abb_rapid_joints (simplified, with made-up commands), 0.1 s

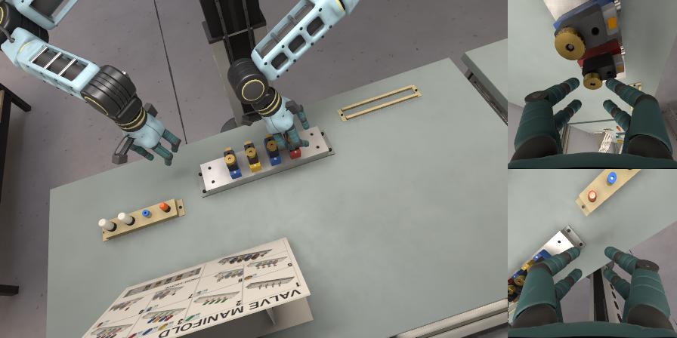R joints 45 69 -54 116 -107 90 -10, 413 -300 170, 0 0 -100, -61 -79 0, 33, tips 18 -24 131, 19 25 131, -19 25 131, -19 -24 131. L joints 88 -1 -117 78 -100 86 -119, 462 28 119, 17 40 -90, -92 38 0, 35, tips 18 26 131, 19 -26 131, -19 -26 131, -19 25 131. Torso joints 844. Base. Camera 834 -110 763, -45 1 -89, 29 95 -14
T_ROB_R: MoveAbsJ [44.8,68.8,-54.0,116.2,-106.5,90.3,-9.9], v10, fine, tool0;
T_ROB_R: g_MoveTo 32.9;
T_ROB_R: Set_thumb [18.3,-24.5,131.3];
T_ROB_R: Set_index [18.6,24.7,131.1];
T_ROB_R: Set_middle [-18.6,24.7,131.3];
T_ROB_R: Set_ring [-18.6,-23.9,130.7];
T_ROB_L: MoveAbsJ [88.3,-1.5,-116.5,78.2,-100.2,85.8,-119.3], v10, fine, tool0;
T_ROB_L: g_MoveTo 35.3;
T_ROB_L: Set_thumb [18.4,25.9,130.9];
T_ROB_L: Set_index [18.6,-25.7,131.0];
T_ROB_L: Set_middle [-18.6,-25.9,131.1];
T_ROB_L: Set_ring [-18.6,25.4,130.7];
Set_torso [843.9];
Set_base [0.0,0.0,0.0];

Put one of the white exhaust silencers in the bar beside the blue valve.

T_ROB_R: MoveAbsJ [44.5,69.0,-53.5,113.8,-105.2,89.7,-9.0], v100, fine, tool0;
T_ROB_R: g_MoveTo 35.0;
T_ROB_R: Set_thumb [18.3,-26.5,131.3];
T_ROB_R: Set_index [18.6,25.7,131.1];
T_ROB_R: Set_middle [-18.6,25.7,131.3];
T_ROB_R: Set_ring [-18.6,-25.8,131.7];
T_ROB_L: MoveAbsJ [89.0,-0.1,-116.0,79.6,-99.4,86.3,-118.3], v60, fine, tool0;
T_ROB_L: g_MoveTo 35.5;
T_ROB_L: Set_thumb [18.2,25.6,131.1];
T_ROB_L: Set_index [18.6,-26.4,130.6];
T_ROB_L: Set_middle [-18.6,-26.1,131.1];
T_ROB_L: Set_ring [-18.6,25.4,130.6];
Set_base [-0.1,-0.1,0.0];
